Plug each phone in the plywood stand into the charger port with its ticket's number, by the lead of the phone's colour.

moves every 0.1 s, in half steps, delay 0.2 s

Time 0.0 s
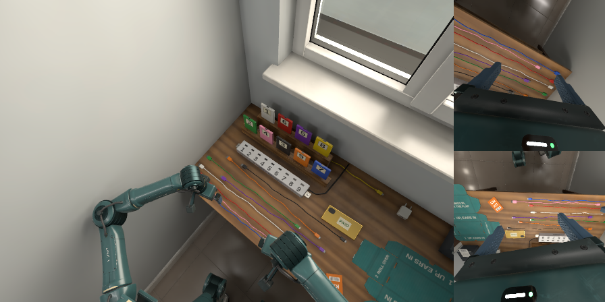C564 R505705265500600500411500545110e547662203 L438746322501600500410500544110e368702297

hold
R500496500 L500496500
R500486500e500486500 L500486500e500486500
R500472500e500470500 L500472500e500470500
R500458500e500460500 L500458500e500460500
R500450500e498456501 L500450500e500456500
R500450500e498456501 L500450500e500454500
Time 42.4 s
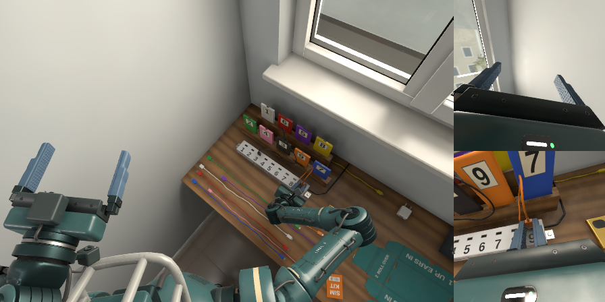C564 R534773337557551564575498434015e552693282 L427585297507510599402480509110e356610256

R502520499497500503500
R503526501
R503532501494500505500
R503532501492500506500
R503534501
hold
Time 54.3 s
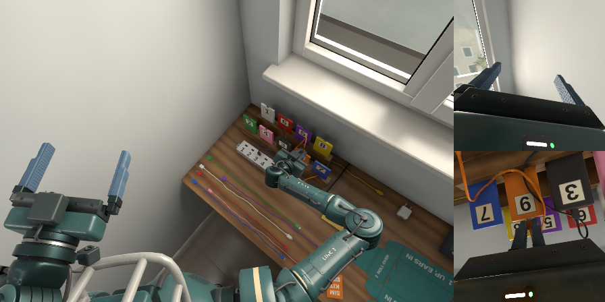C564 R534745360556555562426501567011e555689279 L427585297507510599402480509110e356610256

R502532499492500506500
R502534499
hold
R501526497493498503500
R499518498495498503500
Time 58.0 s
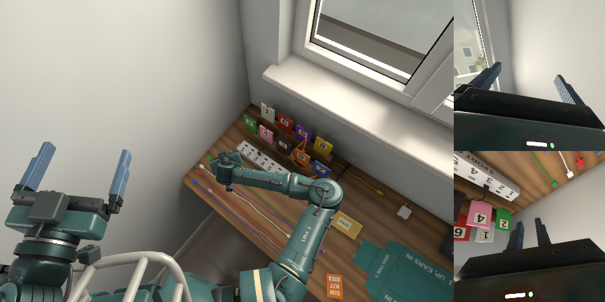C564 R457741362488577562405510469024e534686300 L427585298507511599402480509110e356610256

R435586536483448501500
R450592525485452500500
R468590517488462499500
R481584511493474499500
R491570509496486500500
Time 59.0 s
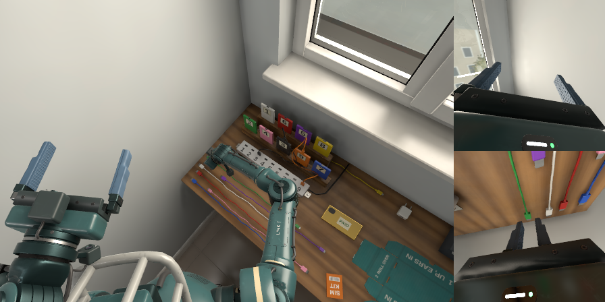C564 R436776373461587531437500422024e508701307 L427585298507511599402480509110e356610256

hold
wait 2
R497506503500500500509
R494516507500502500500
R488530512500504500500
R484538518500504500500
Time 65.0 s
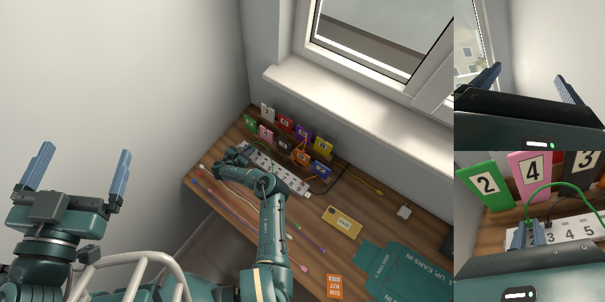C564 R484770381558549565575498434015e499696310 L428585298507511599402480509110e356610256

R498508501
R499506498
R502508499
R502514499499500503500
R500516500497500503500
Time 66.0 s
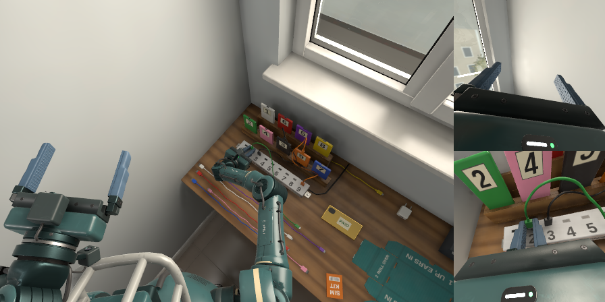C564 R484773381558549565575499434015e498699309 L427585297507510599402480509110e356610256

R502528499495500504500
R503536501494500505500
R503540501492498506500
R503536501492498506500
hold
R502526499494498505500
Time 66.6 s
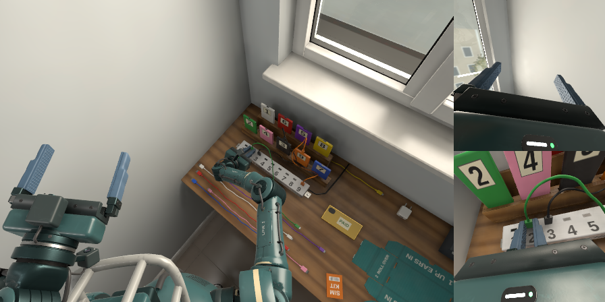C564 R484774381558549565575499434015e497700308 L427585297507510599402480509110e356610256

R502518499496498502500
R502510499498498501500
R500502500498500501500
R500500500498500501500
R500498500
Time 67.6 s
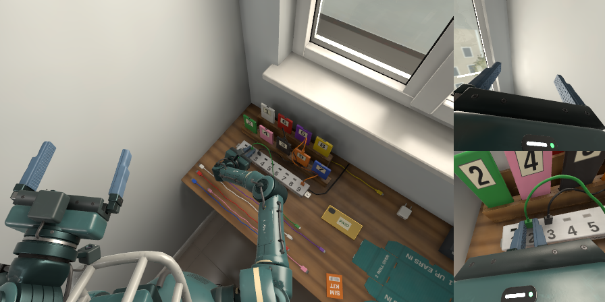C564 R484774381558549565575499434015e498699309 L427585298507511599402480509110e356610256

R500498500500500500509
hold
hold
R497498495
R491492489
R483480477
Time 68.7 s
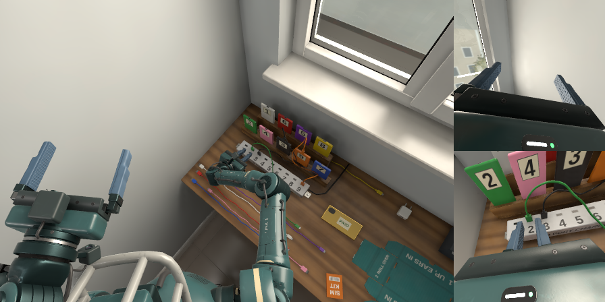C564 R479766373558550564574500433024e501694310 L427585298507511599402480509110e356610256

R516420420495546531497
R533426414494550529500
R549440411494550525500e564450486
R561454408493552523500e565428483
R569472402492554521500e565424474 Le498500501
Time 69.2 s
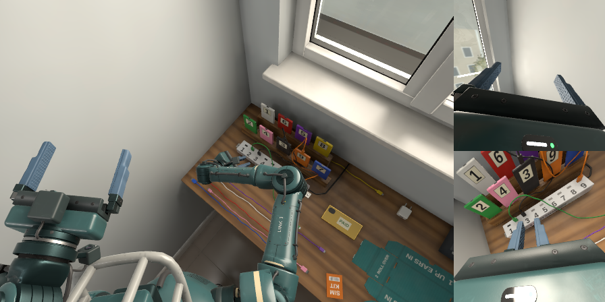C564 R480746353561568540545512412021e514683309 L427585298507511599402480509110e356610256

R575490399493554519500e572448465
R578508402491556515500
R577524405491556513500
R572544412492556510500
R566560419491556509500
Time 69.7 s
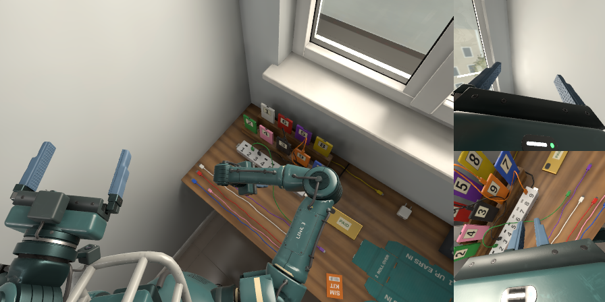C564 R498739327559580507497511401021e533670301 L427585298507511599402480509110e356610256

R554574431489554505500
R541582446490550502500
R528584461491542500500e508532490
R519578474493530499500e497530499
R511568486497518499500e496534500
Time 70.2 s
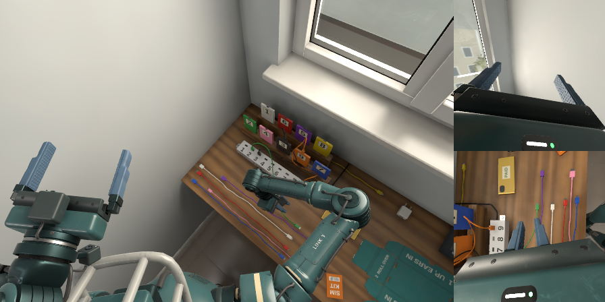C564 R514756307549583473449502414021e548679290 L427585298507511599402480509110e356610256

R506554493
R504536498
R502520499
R500510500
hold
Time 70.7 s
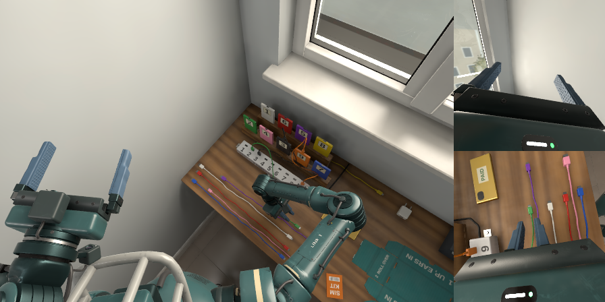C564 R518773303545582464436500423021e547687290 L427585298507511599402480509110e356610256

hold
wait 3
R506506495
R514516487
R525532478500502500500
R531542472
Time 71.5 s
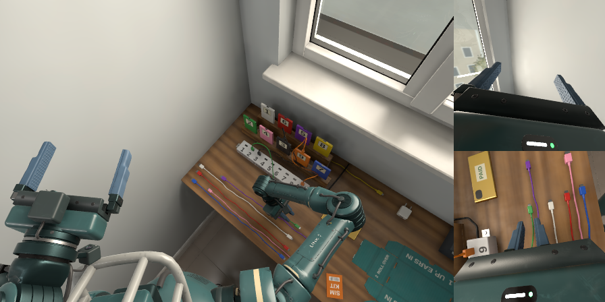C564 R518774303545582464437500423021e547687290 L427585298507511599402480509110e356610256

R530540475
R522532481
R512520488
R506510495
hold
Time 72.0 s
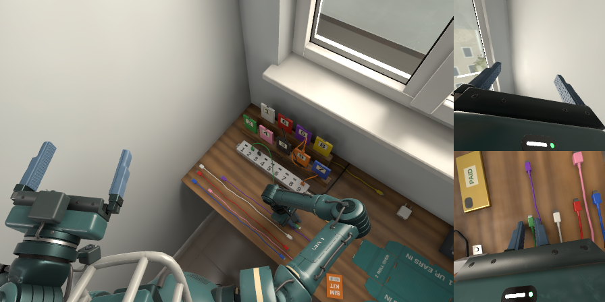C564 R525784297544582463436500423021e550690286 L427585298507511599402480509110e356610256

hold
R504506498500500500479
hold
hold
R502504499
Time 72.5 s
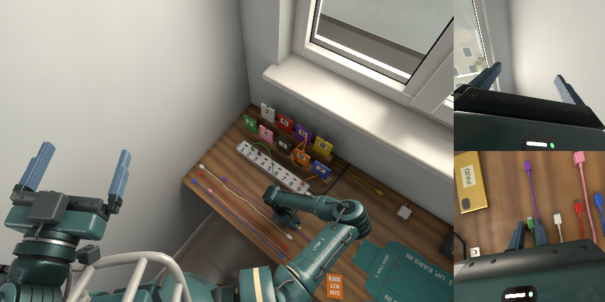C564 R526784296544582463436500423016e550691285 L427585298507511599402480509110e356610256

hold
hold
R502492499
R500478500
R494452505500502500500
R487432510504504500500
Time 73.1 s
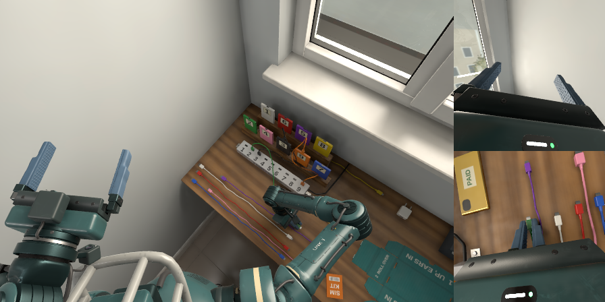C564 R526784296544582463436500423011e550690285 L427585298507511599402480509110e356610256

R481420520515510500500e518458487
R472416530525520502500
R460418543537528503500
R452424553541530503500
R444432565544532504500
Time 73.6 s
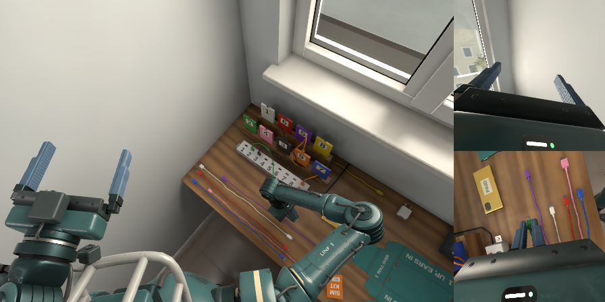C564 R521764301539587471428510432011e554682282 L427585298507511599402480509110e356610256

R441442573546532503500
R438452581546532503500
R439460588546532503500
R441466591546534503500e459488545
R442470595546534503500e455486545
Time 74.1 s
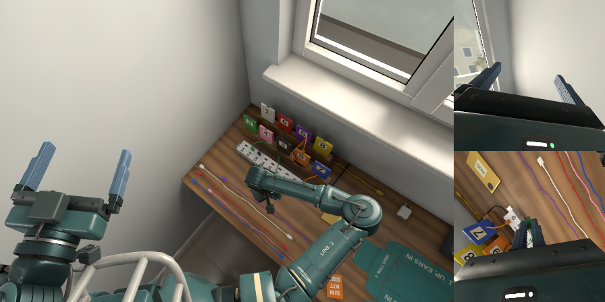C564 R505748321532595500411530465011e552677285 L427585298507511599402480509110e356610256

R446474598546532505500
R450476598546532505500
R456478600546532503500
R459482603546532503500
R463484605547532502500e434506539
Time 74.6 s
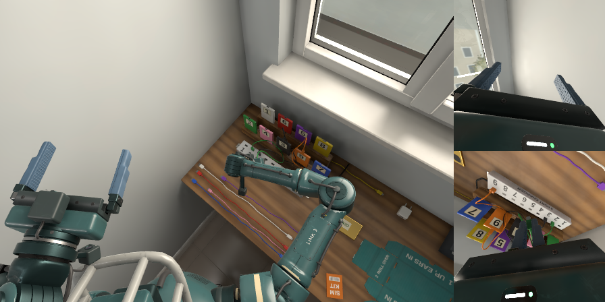C564 R490740347534589530406533508011e539676297 L427585298507511599402480509110e356610256

R468486607547532502500e431508536 Le502502499
R473490609546532503500e428516531
R480494609546532503500e424520526
R487500605546530503500e421524523 Le498498501
R493506600541528503500e418530518
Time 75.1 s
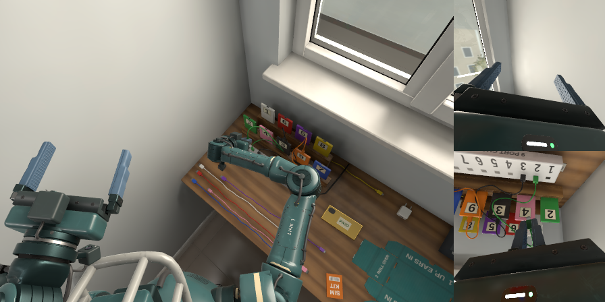C564 R481736376545572553414519548011e521678308 L427585298507511599402480509110e356610256

R503514593529520502500e424534511
R512520583520512500500e429530504
R519524560
R518522540
R515516524500500500500
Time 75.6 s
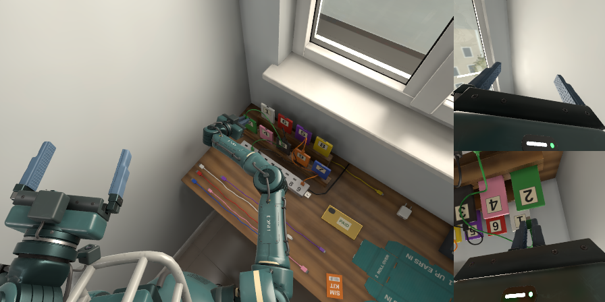C564 R481739400555556561425501567011e499686312 L427585298507511599402480509110e356610256

R509510511
hold
hold
hold
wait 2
R500504500501500497500
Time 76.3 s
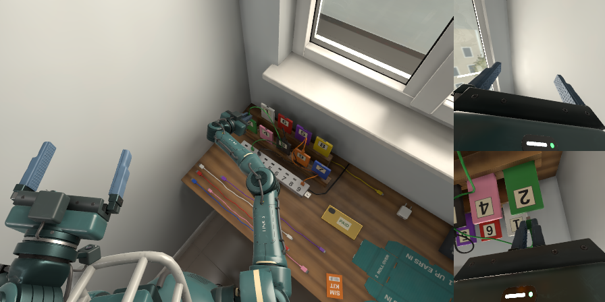C564 R484742405555556562425500567011e493689311 L427585298507511599402480509110e356610256

R500508500503500497500
R497510499
R500508500
R500508500
R500508500
R500506500
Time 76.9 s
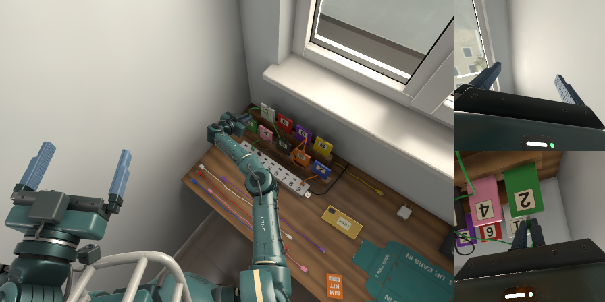C564 R484743405556554562425501567011e492690311 L427585298507511599402480509110e356610256

R500508500498500501500
R500514500
R500520500496500502500
hold
hold
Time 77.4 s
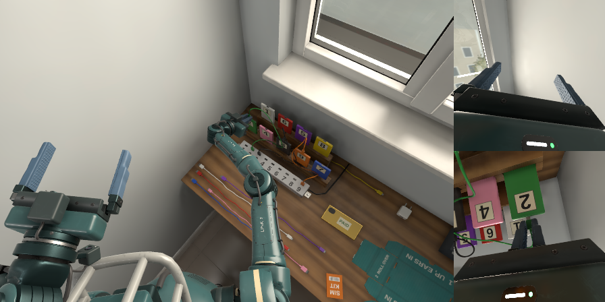C564 R484744405556554562426501567011e491691311 L427585298507511599402480509110e356610256

hold
R501524497
R501530497494500505500
R502534499492500506500
R502534499492500506500
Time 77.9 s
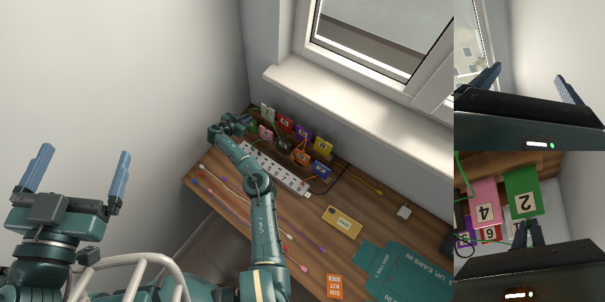C564 R484745405557554563425501567011e491692311 L427585297507510599402480509110e356610256

R499534498
hold
R498526496493498503500
R500518496496498502500
R501510497498500501500
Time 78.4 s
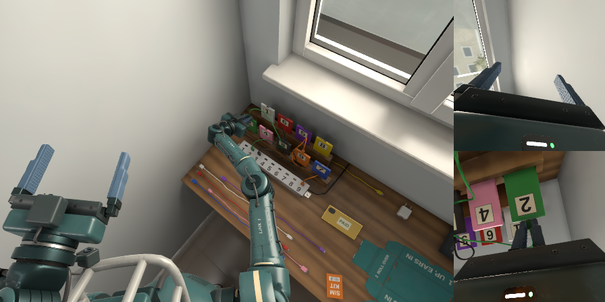C564 R484746405556555562426501567011e489692311 L427585297507510599402480509110e356610256

R501502497498500501500
R501500497498500501500
R502498499
hold
hold
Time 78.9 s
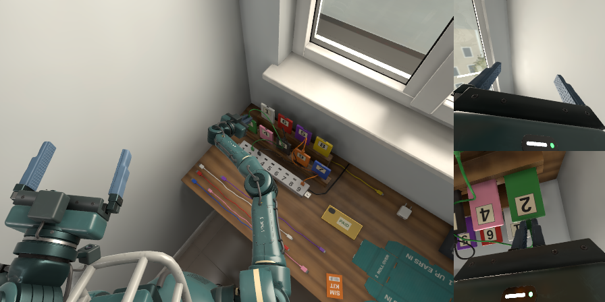C564 R484746405556554562425501566011e492692311 L427585298507511599402480509110e356610256

hold
R500500500
R500500500502500499510
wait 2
R500502500
R499500498500500500503
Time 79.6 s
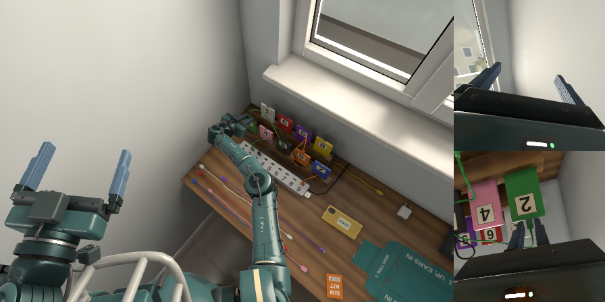C564 R484746405556554563425501566021e492692311 L427585298507511599402480509110e356610256

R492496493
R486488484
R472478467e520476504
R460470450497498499500
R456470443495490498500
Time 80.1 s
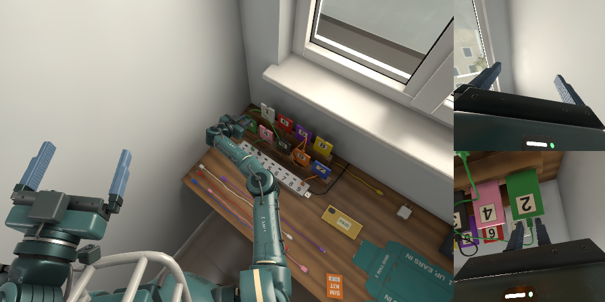C564 R481744402556554563425501566024e493691311 L427585298507511599402480509110e356610256

R456474443493480499500
R454480444489466501500
R453484440484454499500
R455486435484448499500e566468490
R457490430482446499500e562470487
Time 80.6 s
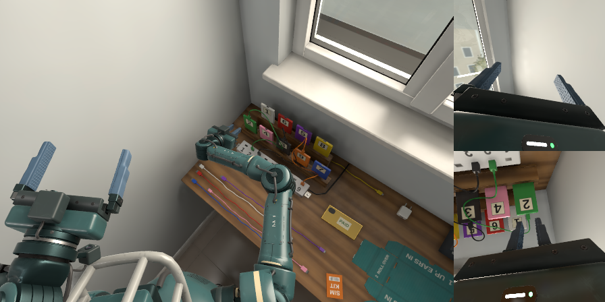C564 R469737387543558569414505550024e504684311 L427585298507511599402480509110e356610256

R461498425481446498500e562476482
R467506423481444498500e557482480
R475518421481444498500
R480530423482444499500
R486548432482446499500
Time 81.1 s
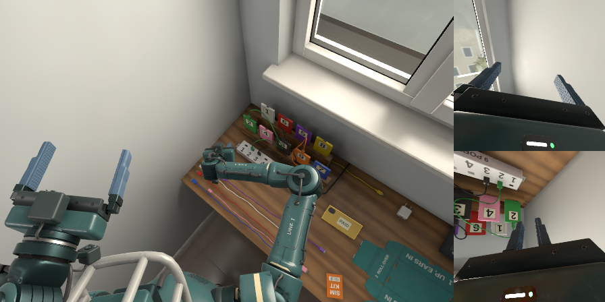C564 R459736368509569571401511501024e521677307 L427585298507511599402480509110e356610256

R490560441482446499500
R492570453482446499500e536504479
R494578463481446498500
R495578474483446497500
R494578478484448499500
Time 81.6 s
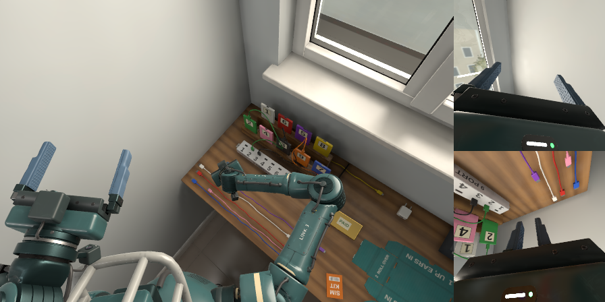C564 R456752351476581554413508451024e534678301 L427585298507511599402480509110e356610256

R494572487487456500500
R494564492489466501500e471500518
R496554495494480501500
R497542499
R499530498
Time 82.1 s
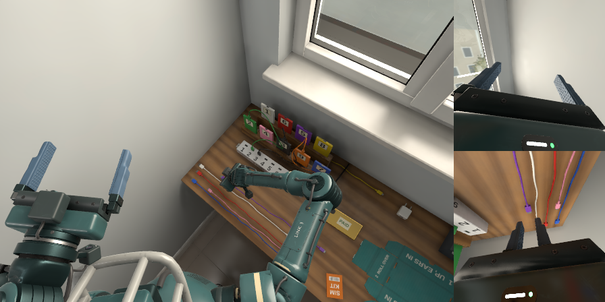C564 R454771347460586531440500420024e532680302 L427585298507511599402480509110e356610256

R500516500
hold
hold
hold
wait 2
R497506503
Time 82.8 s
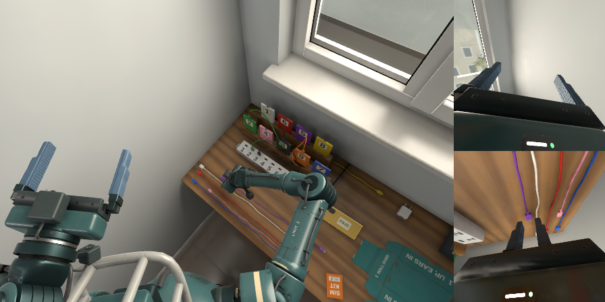C564 R454777347460587530441500420024e529683303 L427585298507511599402480509110e356610256

R493516510500502500500
R487528515500506500500
R484536518500508500500
R485534516500506500500
R488526512
R493516508500502500500
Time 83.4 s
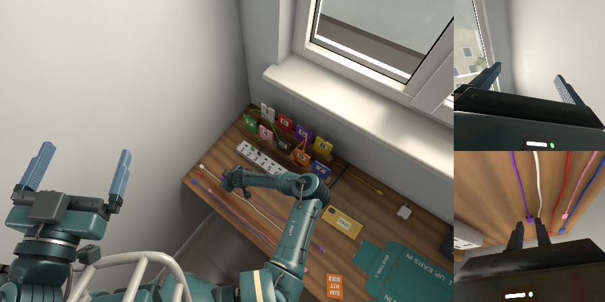C564 R452781349461587531438500421024e525688305 L427585298507511599402480509110e356610256

R495510504
hold
R499506503500500500476
hold
hold
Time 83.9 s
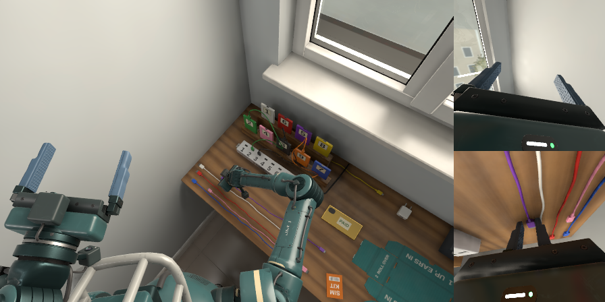C564 R450785352462587532436500423024e522691305 L428585297507510599402480509110e356610256

hold
hold
hold
R498494496
R497480495
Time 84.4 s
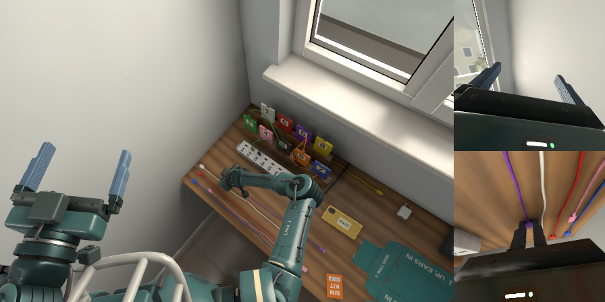C564 R450785352462587532436501423015e522691305 L427585298507511599402480509110e356610256

R503456497504496500500
R507438497510492498500e528460494
R512434497519484493500e534464489
R514436496530478488500e540474482
R521434493538476482500e543478478
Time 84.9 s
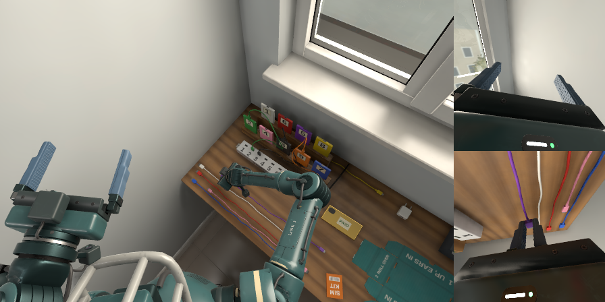C564 R451775351461585535440505420015e526686305 L427585298507511599402480509110e356610256

R530432488540474473500e539468480
R542438485538476463500
R551446485533480456500
R559462484527484453500
R567474487520486449500e513480490
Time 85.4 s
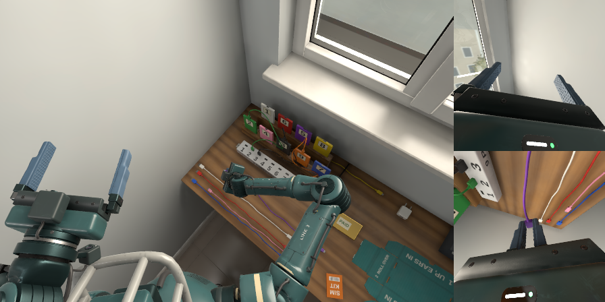C564 R459758348471579555466545417015e536677299 L427585298507511599402480509110e356610256

R569486492514488445500e514498491
R570496499512490444500e503506497
R566506505507490444500e495508504
R560510512502488442500e487510510
R554512517498488444500e482512513
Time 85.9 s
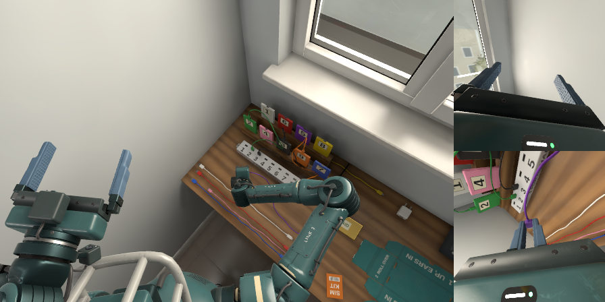C564 R477753346502576565504565424015e540673297 L427585298507511599402480509110e356610256

R550516519496488444500e476518515
R546518518494488443500e470514521
R542518520494486443500e467522520
R538518520490486445500e471520518
R533518520488484446500e474524514
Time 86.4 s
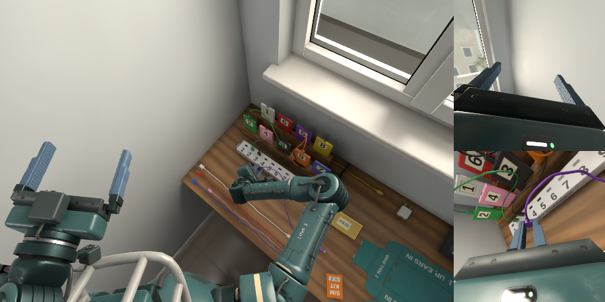C564 R491756351533568565545549425015e535677300 L427585298507511599402480509110e356609256

R532518521486484447500e471528513
R529518520485484449500e476530509
R527520521487486458500e479526507
R523522522490488469500e489528501
R523526522494494483500e497528497
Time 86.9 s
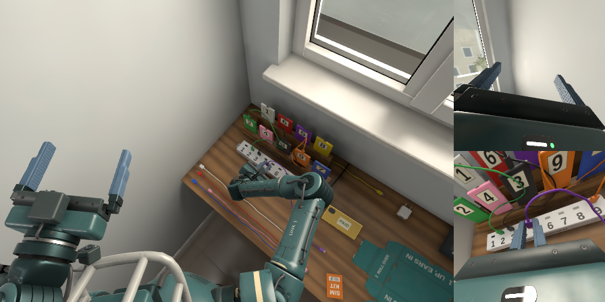C564 R500761356554554564571511431015e527684304 L427585298507511599402480509110e356610256

R523528520497498495500e502522495
R514522516
R509510509
R502504504
hold
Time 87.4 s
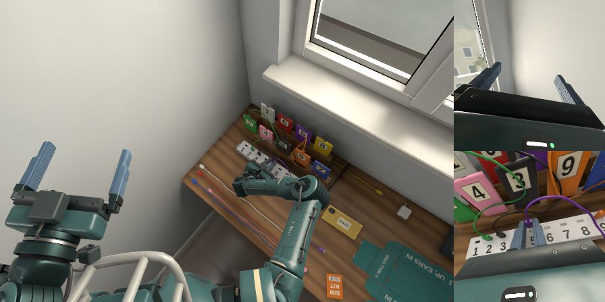C564 R505767362558551564574500433015e526690304 L427585298507511599402480509110e356610256

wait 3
R500504500499500498500
R500510500
R500512500
R502510499
R502510499
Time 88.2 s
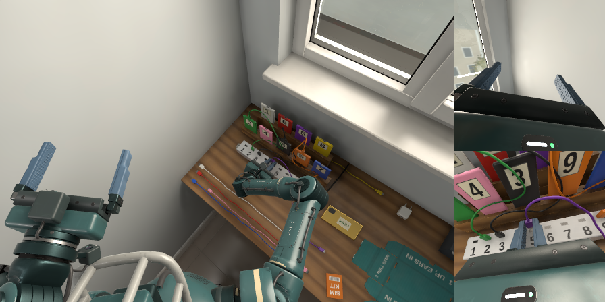C564 R506769362558550564574499433015e525691304 L427585298507511599402480509110e356610256

R500512500
R498510501
R498508501
R500506500
R502508499
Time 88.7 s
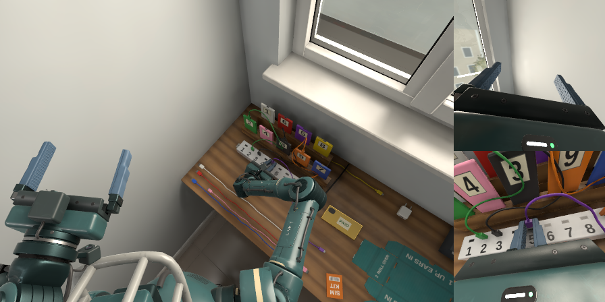C564 R506772362558550564574499433015e524693304 L427585298507511599402480509110e356610256

R502512499499498503500
R502516499497498503500
R502516499496500502500
hold
hold
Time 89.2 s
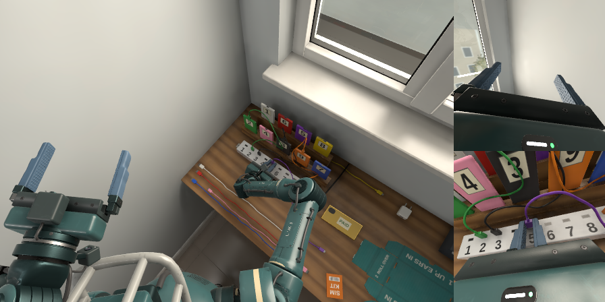C564 R506773362557551565575500434015e524694304 L427585297507510599402480509110e356610256

R502520499
R502526499495500503500
R502530499494500505500
R502532499
R504534498492498506500
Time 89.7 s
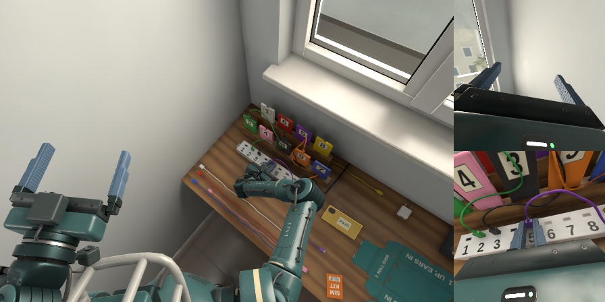C564 R505774362558551564575499433015e523695304 L427585297507510599402480509110e356610256

hold
R504526498494498505500
R504518498495500503500
R502510499496500502500
R502502499498500501500
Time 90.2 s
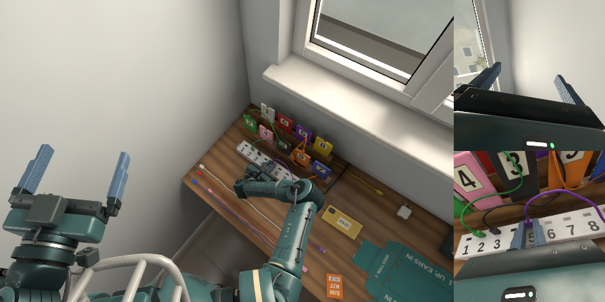C564 R505774362558550565575500434015e523695304 L427585297507510599402480509110e356610256

R502500499
R502498499
R502498499500500500500
hold
hold
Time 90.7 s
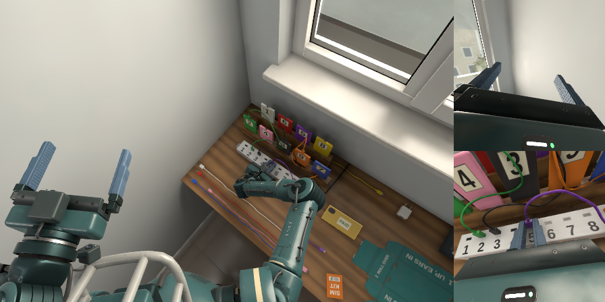C564 R505774362557551564575500434015e524695304 L427585298507511599402480509110e356610256

R502498499499500498510
R502498499499500498509
hold
hold
R496496495
R491490489
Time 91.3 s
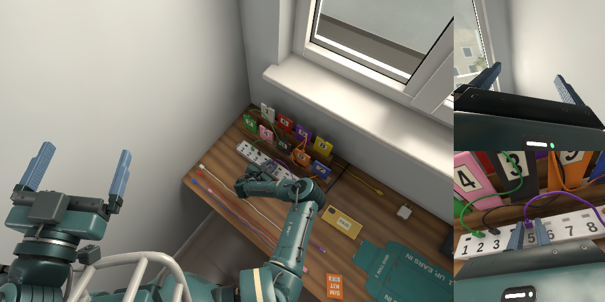C564 R506774362557551564575499434024e524694304 L427585298507511599402480509110e356610256

R483478477
R472460462501502502500
R472444449499510507500e512470501
R481432440496520515500e522466496
R499424430495532522500e538464487
